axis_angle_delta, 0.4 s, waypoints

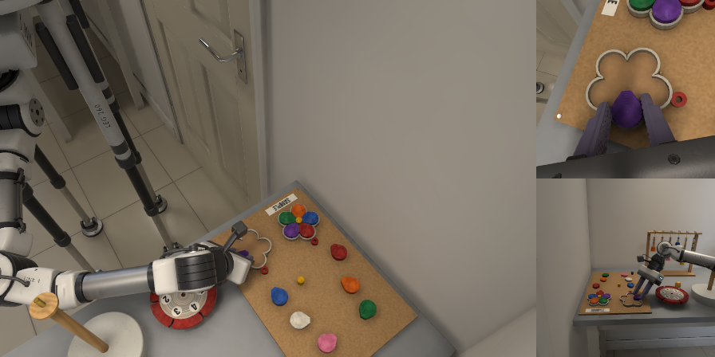R 641 365 27, -37 44 -82, 75 66 1, 35. Base. Camera 1039 288 867, -55 21 -81, 38 92 -2

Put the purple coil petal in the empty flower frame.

position: 0.0 0.0 -0.1; rotation: 0.16 0.56 -0.81 0.6; gripper: 5.0
base: 0.0 0.0 0.0
